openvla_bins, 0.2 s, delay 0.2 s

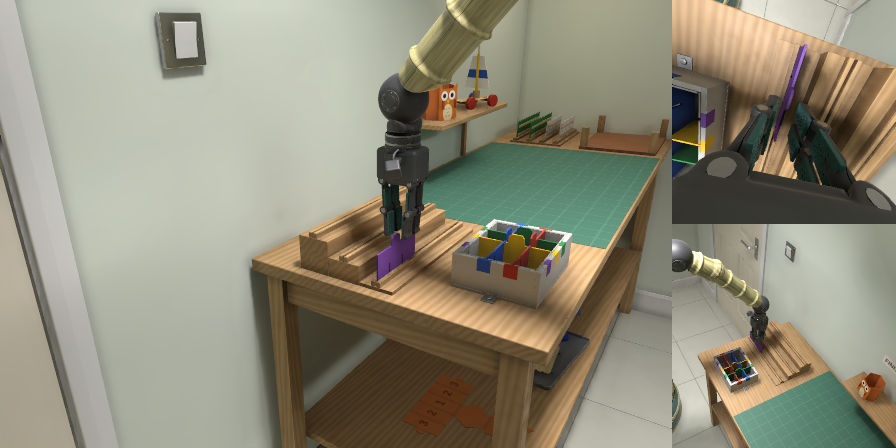R 123 1 959, 3 93 35, -80 -19 57, 24. Camera 441, -3 -93 -35

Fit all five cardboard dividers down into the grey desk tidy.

128 131 130 128 128 128 0
